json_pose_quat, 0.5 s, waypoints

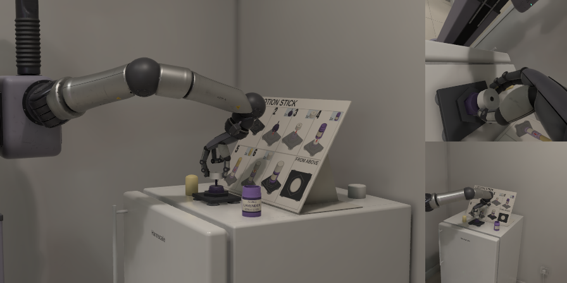R 440 -340 74, -1 0 -100, -48 88 0, 38, tips 13 14 105, 20 64 106, 5 64 106, -9 34 55. Base. Camera -404 -1760 320, 50 86 -10, 86 -51 0
{"arm": {"position": [0.440, -0.340, 0.074], "rotation": [0.003, 0.249, -0.968, -0.001], "gripper": 0.038, "thumb": [0.013, 0.014, 0.105], "index": [0.020, 0.064, 0.106], "middle": [0.005, 0.064, 0.106], "ring": [-0.009, 0.034, 0.055]}, "base": [0.000, 0.000, 0.000]}

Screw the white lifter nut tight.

{"arm": {"position": [0.440, -0.341, 0.074], "rotation": [0.001, 0.085, -0.996, 0.002], "gripper": 0.016, "thumb": [0.013, 0.024, 0.103], "index": [0.019, 0.056, 0.105], "middle": [0.005, 0.056, 0.105], "ring": [-0.009, 0.034, 0.054]}}
